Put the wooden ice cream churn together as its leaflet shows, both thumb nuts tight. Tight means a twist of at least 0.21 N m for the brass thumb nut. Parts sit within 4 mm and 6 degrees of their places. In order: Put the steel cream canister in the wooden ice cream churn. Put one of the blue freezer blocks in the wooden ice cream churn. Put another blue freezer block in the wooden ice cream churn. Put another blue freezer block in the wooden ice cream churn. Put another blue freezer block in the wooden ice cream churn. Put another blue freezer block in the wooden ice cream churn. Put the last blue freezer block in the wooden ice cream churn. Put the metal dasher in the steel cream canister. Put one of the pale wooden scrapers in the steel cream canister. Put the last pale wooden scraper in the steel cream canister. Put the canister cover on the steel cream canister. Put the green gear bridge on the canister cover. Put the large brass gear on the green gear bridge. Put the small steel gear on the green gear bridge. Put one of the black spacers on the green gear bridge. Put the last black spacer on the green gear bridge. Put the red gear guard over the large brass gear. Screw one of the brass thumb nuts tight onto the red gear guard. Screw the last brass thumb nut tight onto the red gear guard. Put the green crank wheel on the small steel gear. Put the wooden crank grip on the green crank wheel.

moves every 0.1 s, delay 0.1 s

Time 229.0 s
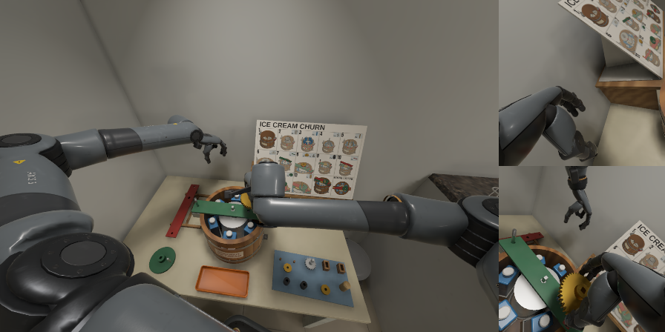C542 R497616341501600499485501599072t516502624i528590625m506590625r486542557e587561286 L462621403502600502429503429062t516493624i527414625m506414625r487460567e400551310

R463502503e467503513
R478513502e477508507
R490523501t503525499r500501499e488511502
R497524500500501501500e495512499
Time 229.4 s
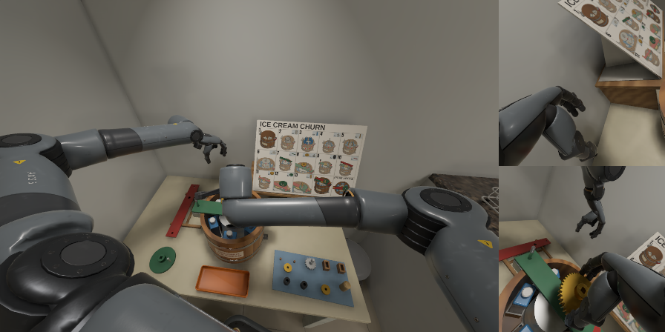C542 R485622342501600500485500599072t516502624i528590625m506590625r486543557e576564290 L462621403502600502429503429062t516493624i527414625m506414625r487460567e400551310

R500518499e498508499
R501509500e500505499
hold
hold
